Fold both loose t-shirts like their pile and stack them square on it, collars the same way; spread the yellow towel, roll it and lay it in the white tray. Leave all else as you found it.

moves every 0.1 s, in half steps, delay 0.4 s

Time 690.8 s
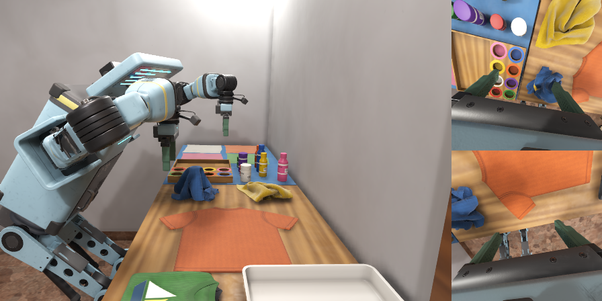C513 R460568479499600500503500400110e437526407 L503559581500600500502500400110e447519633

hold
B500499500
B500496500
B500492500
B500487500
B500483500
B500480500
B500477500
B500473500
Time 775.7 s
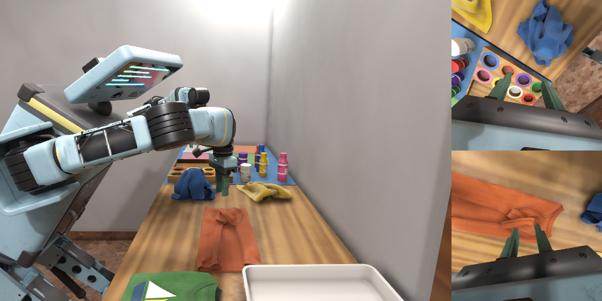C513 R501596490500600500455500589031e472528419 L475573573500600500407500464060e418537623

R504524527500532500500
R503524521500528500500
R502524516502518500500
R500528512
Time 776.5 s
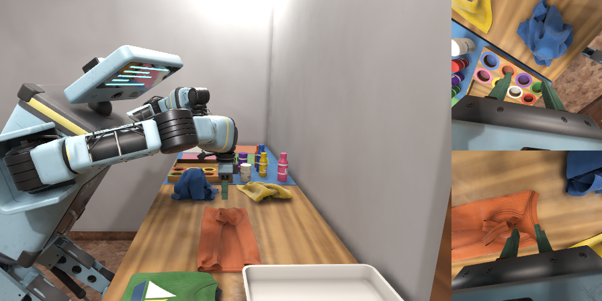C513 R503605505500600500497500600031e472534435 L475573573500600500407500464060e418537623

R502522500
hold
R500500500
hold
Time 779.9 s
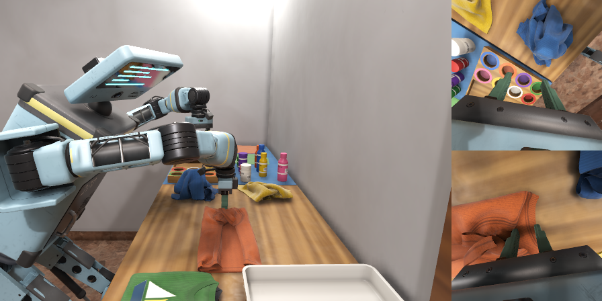C513 R503618506500600500497500600031e473542438 L475573573500600500407500464060e418537623

R501504496500500500490
R501502496
R501504496500500500496
R499504494e500494498
R499502494500500500496
R501504494
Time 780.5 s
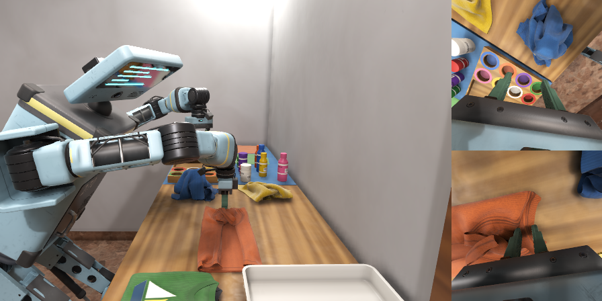C513 R503618506500600500497500600021e473542438 L475573573500600500407500464060e418537623

R501504494500500500496
R501504494
R501504494500500500497
R499502494
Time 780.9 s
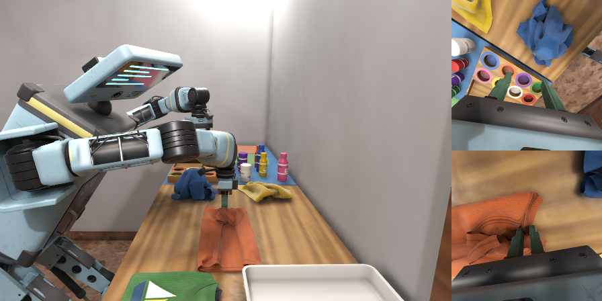C513 R503618505500600500497500600013e473541437 L475573573500600500407500464060e418536623

R499502496500500500495
R501504494
R501504494
hold
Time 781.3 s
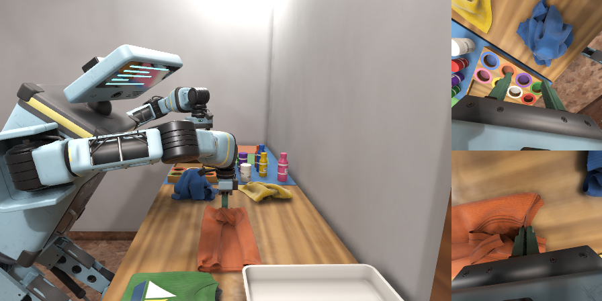C513 R503618504500600500497500600003e473541436 L475573573500600500407500464060e418536623

hold
hold
R499490492504500499500
R500478484508500499500
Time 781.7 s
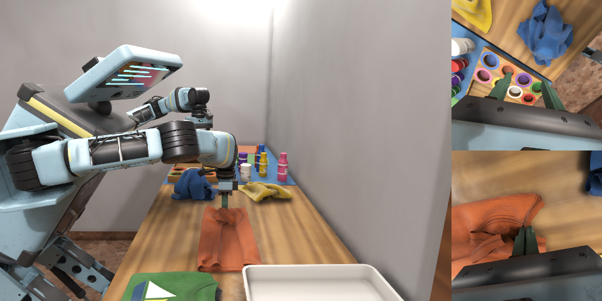C513 R503618503500600500498500600002e473541435 L475573573500600500407500464060e418536623

R501468480508500501500
R499466480508500501500
R499464480508500499500
R501464478508500499500
R502464476508500501500
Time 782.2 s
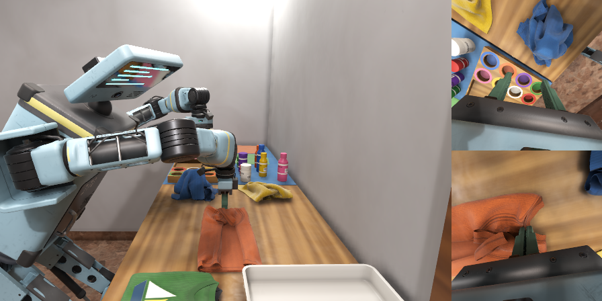C513 R503616501500600503498497600002e474539431 L475573573500600500407500464060e418536623

R502462476510500502500
R500460474510500502500
R498462471508500501500
R501462470508500501500
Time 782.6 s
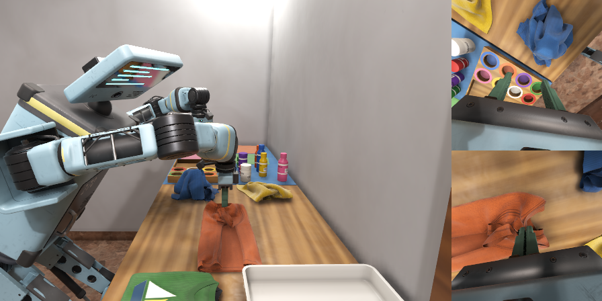C513 R503609497500600509498491600002e473535423 L475573573500600500407500464060e418536623

R501464470508500499500
R501466468508498499500
R501466468508498501500
R501468466508500501500
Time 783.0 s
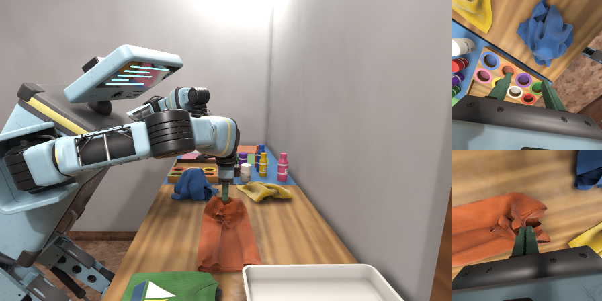C513 R503600491499599515498485599002e472531413 L475573573500600500407500464060e418536623

R501470464510500502500e485490455
R501472464510500502500
R501474464508500499500
R500478464508500499500
